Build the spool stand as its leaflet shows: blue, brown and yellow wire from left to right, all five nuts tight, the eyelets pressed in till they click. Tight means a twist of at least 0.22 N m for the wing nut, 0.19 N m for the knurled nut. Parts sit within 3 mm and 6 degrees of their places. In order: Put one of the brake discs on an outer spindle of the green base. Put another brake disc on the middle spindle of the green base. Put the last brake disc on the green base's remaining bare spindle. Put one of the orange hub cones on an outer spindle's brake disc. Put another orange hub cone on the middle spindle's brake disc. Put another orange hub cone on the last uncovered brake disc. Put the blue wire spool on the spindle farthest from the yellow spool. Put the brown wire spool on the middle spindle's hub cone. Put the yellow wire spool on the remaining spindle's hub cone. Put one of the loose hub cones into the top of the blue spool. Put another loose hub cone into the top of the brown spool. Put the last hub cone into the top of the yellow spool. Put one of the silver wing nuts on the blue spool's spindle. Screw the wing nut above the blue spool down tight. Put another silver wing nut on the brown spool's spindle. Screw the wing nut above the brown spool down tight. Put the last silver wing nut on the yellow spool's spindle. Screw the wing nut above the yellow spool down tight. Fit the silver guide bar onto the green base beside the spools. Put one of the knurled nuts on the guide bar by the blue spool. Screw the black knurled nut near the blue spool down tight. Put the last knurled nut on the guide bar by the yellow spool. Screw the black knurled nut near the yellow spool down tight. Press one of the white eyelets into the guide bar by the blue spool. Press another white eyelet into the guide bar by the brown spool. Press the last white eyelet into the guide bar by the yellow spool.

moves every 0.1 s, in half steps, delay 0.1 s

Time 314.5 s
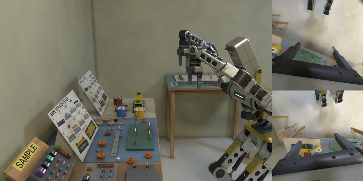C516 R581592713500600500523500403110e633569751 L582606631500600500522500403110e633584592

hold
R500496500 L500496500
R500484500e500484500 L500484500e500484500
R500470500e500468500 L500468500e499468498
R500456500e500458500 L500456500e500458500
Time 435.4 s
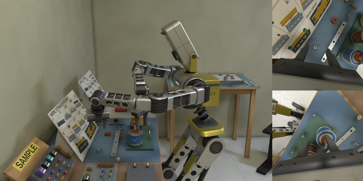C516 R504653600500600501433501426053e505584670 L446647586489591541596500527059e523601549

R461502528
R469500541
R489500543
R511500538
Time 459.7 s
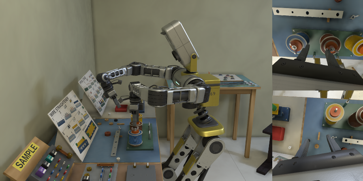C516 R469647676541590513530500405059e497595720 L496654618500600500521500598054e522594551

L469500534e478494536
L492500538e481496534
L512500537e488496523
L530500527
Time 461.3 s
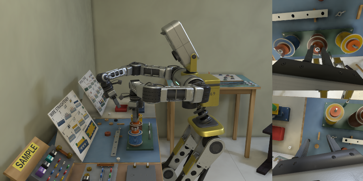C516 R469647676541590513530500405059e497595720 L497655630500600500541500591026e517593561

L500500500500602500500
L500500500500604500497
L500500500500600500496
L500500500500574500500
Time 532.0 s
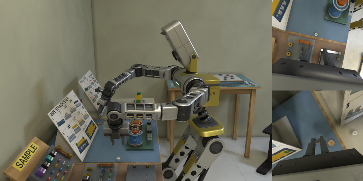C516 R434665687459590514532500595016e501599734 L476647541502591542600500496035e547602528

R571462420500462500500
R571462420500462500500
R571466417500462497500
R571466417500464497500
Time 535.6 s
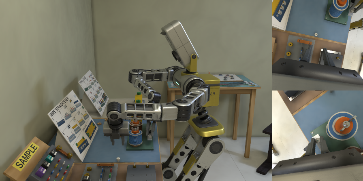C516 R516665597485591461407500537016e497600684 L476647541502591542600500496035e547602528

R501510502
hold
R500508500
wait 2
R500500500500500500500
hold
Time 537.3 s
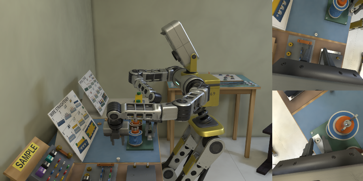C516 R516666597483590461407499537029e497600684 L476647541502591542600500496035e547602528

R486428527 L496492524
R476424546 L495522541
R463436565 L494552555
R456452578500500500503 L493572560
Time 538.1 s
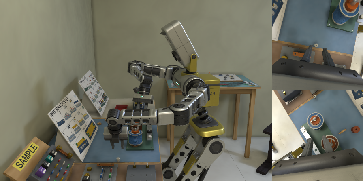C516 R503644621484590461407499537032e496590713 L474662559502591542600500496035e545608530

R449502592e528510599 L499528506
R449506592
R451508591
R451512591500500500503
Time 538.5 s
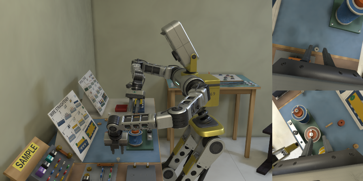C516 R493644638484590461407500537032e502592735 L474669561502591542600500496035e544611530

R449514592
R449516592
R448518590
R448520590e544512549
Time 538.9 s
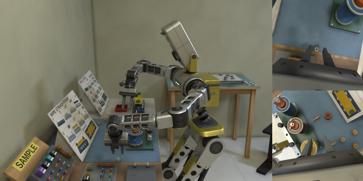C516 R481647661484590460407500537035e512597751 L474669561502591542600500496035e544611530

R451522591e539506538
R451524591
R449526589
R449524589
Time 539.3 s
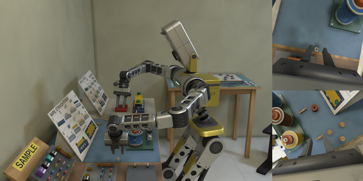C516 R470652680484590460407500537035e521600760 L474670561502591542600500496035e544611530

R451528588
R451530588
R451532588
R452534587
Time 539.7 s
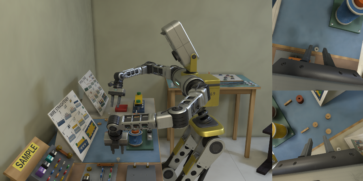C516 R459657699484590460407500537035e526603764 L474669561502591542600500496035e544611530

R454536583
R459536576
R471534553
R485532528
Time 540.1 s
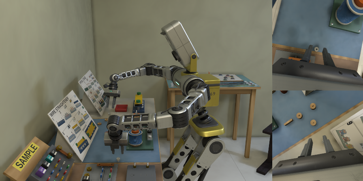C516 R449665717484590460407500537035e525606764 L474669561502591542600500496035e544611530

R493520511
hold
hold
L500518500
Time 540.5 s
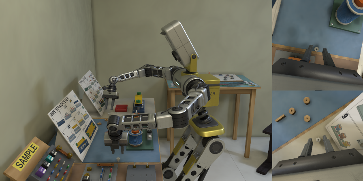C516 R447669721484590460407500537035e524608763 L474669561502591542600500496035e544611530

L498536501
L498540501
L500532500
L500518500
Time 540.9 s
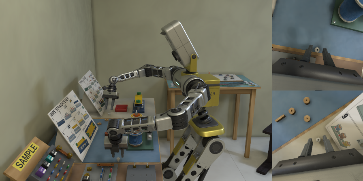C516 R447669721484590461407500537035e524608763 L474675561502591542600500496035e543613531

L500506500
hold
L500500500500500500474
hold
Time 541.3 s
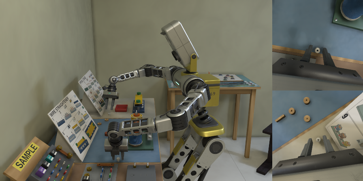C516 R447669721484590461407500537035e524608763 L474677561502591542600500496035e543614531

hold
hold
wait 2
L500474500
L501446502
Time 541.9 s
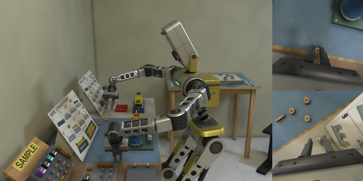C516 R447669721484590461407500537035e524608763 L474677561502591542600500496017e543614531

L505422506e509464489
L510412515
L521412535
L534424553
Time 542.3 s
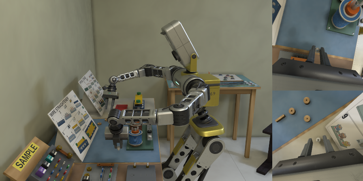C516 R447669721484590461407500537035e524607763 L475662563502591542600500496017e545607529

L542438566
L547450575
L550460581
L551468583
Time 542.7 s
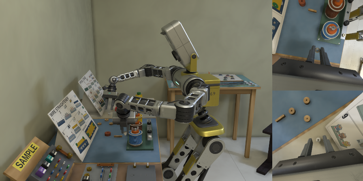C516 R447669721484590461407500537035e524607763 L485647579502591542600500496017e550603527

L552478584
L553482586e498486501
Re500494500 L555488587
L555496587
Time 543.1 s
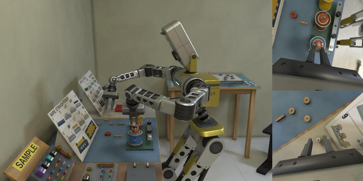C516 R447669721484590461407500537035e524608763 L496642597501591542600500496017e550601527

L555504587
L553512586500498500500
L552520584
L551532580
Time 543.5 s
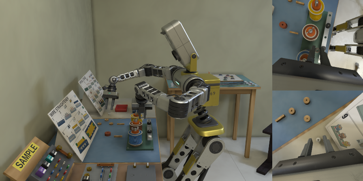C516 R447669721484590461407500537035e524607763 L508644616501591541600500497017e544599530

L544552568
L535564554
L521562532
L509550514
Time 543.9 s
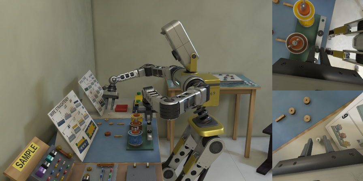C516 R447669721484590461407500537035e524607763 L517655630502591542600500496017e535603536

L503528503
hold
hold
hold
L500504497
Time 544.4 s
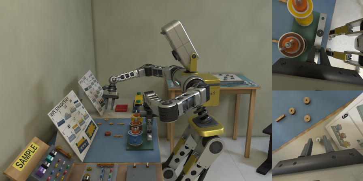C516 R447669721484590461407500537035e524607763 L517661630501591542600500497017e534607538

L499508496
L499512496
L500514497
L500514497
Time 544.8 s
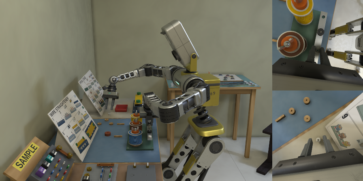C516 R447669721484590461407500537035e524607763 L517662630502591542600500497017e535607537

L499512498
L500508500
hold
hold
L500504500502500499500
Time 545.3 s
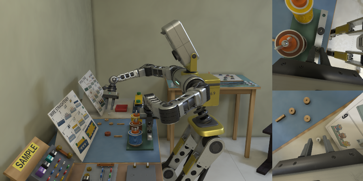C516 R447669721484590461407500537035e524607763 L517664629501591542600500497017e535608537

L500502500
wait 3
L500504500
L500506500
hold
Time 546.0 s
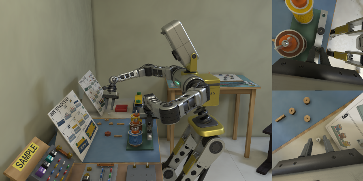C516 R447669721484590461407500537035e524607763 L517664629502590543600500496017e535609537

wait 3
L498506501
L501506502
hold
L503506500
L502506499
hold
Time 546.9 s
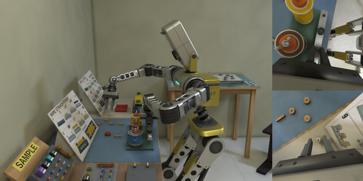C516 R447669721484590461407500537035e524607763 L517664629501591542600500497017e535609537

L500506497
hold
L497506497
hold
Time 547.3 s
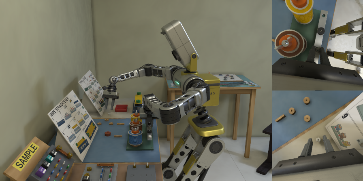C516 R447669721484590461407500537035e524607763 L517664629501590543600500496017e536609536

L497508500
hold
L496506501
L497506503
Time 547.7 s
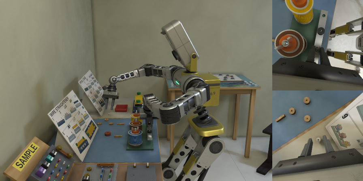C516 R447669721484590461407500537035e524607763 L517664629502590543600500496017e535609537

L498506504
hold
L503506503
hold
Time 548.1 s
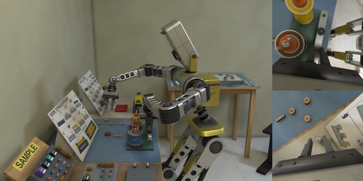C516 R447669721484590461407500537035e524607763 L517664630502591542600500497017e535609537

L505506503
L506506501
L507506499
L507506496
